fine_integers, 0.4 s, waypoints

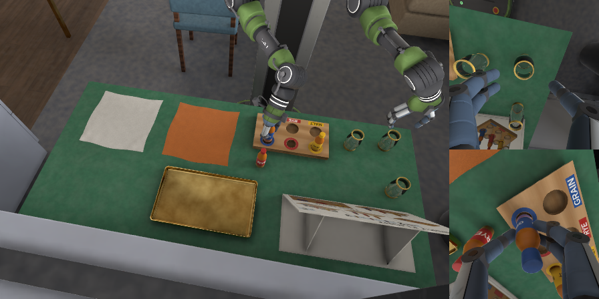R 439 -32 83, -3 1 -100, -91 42 3, 23, tips 0 -18 145, 12 21 146, -12 22 146. L 370 412 152, 0 -1 -100, -9 100 -1, 74, tips 0 46 146, 12 -44 147, -12 -44 147. Base. Camera 1058 -109 979, -50 -7 -86, -17 99 2
43925,-3246,8253,16766,-26330,-442,2261,0,-1818,14481,1152,2144,14621,-1152,2164,14644,36978,41203,15239,-1426,31377,-110,7378,0,4647,14578,1152,-4441,14675,-1151,-4440,14675,0,0,0

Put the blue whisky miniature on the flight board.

43940,-3337,7724,16781,-26325,-465,814,0,-126,13789,1151,776,14208,-1152,592,14151,36947,41211,15243,-1427,31380,-102,7399,0,4665,14556,1152,-4451,14676,-1152,-4451,14676,3,16,2
